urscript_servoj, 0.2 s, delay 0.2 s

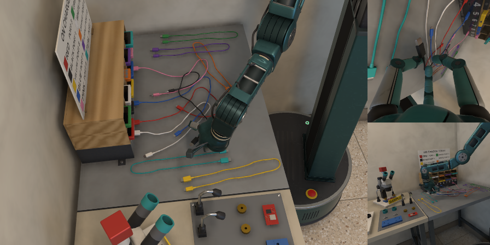R joints -66 32 53 -14 -80 136, 357 340 75, 43 -60 -68, 11 -71 70, 19, tips 0 -18 153, 15 9 152, -15 9 152. Torso joints 735. Base. Camera 245 1081 1058, 13 -61 -78, -99 -14 -6
servoj([-1.1605, 0.5561, 0.9260, -0.2398, -1.3884, 2.3811])
rq_move(222)
set_thumb([0.000, -0.018, 0.153])
set_index([0.015, 0.009, 0.152])
set_middle([-0.015, 0.009, 0.152])
set_torso([0.735])
set_base([0.000, 0.000, 0.0000])

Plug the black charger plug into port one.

servoj([-1.1603, 0.6081, 0.6988, -0.2515, -1.2189, 2.4251])
rq_move(223)
set_base([0.000, 0.000, 0.0003])
